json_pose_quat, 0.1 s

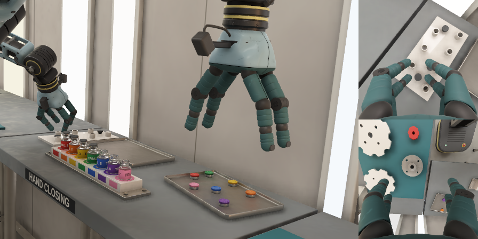R 315 -495 214, 0 0 -100, 0 100 0, 112, tips 19 -66 131, 19 66 131, -19 66 131, -19 -66 131. L 518 312 52, 43 25 -87, 50 -87 0, 27, tips 19 21 132, 19 -22 131, -19 -22 131, -19 21 131. Base. Camera -165 -859 332, 70 69 -18, 71 -70 7
{"right": {"position": [0.315, -0.495, 0.214], "rotation": [0.001, 0.000, -1.000, -0.001], "gripper": 0.112, "thumb": [0.019, -0.066, 0.131], "index": [0.019, 0.066, 0.131], "middle": [-0.019, 0.066, 0.131], "ring": [-0.019, -0.066, 0.131]}, "left": {"position": [0.518, 0.312, 0.052], "rotation": [0.066, -0.934, -0.247, -0.249], "gripper": 0.027, "thumb": [0.019, 0.021, 0.132], "index": [0.019, -0.022, 0.131], "middle": [-0.019, -0.022, 0.131], "ring": [-0.019, 0.021, 0.131]}, "base": [0.000, 0.000, 0.000]}

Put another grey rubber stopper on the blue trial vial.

{"right": {"position": [0.315, -0.494, 0.214], "rotation": [0.001, 0.000, -1.000, 0.000]}, "left": {"position": [0.518, 0.311, 0.037], "thumb": [0.019, 0.021, 0.131], "index": [0.019, -0.021, 0.131]}}
